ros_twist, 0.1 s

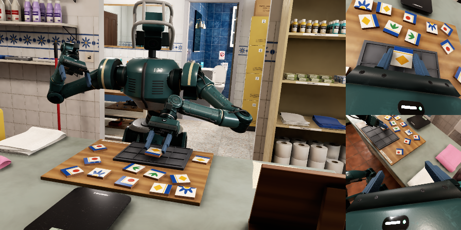R 302 -255 251, 57 54 -62, 80 -52 29, 110. L 498 172 62, 77 -10 -63, -8 -100 5, 54. Base. Camera 1425 441 413, -95 -22 -23, -23 97 5

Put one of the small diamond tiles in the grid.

right_twist: {linear: {x: 0.000, y: 0.000, z: 0.000}, angular: {x: 0.00, y: 0.00, z: 0.00}}
right_gripper: {position: 0.110}
left_twist: {linear: {x: 0.018, y: 0.036, z: -0.008}, angular: {x: 0.02, y: -0.06, z: 0.30}}
left_gripper: {position: 0.048}
cmd_vel: {linear: {x: 0.000, y: 0.000}, angular: {z: 0.00}}
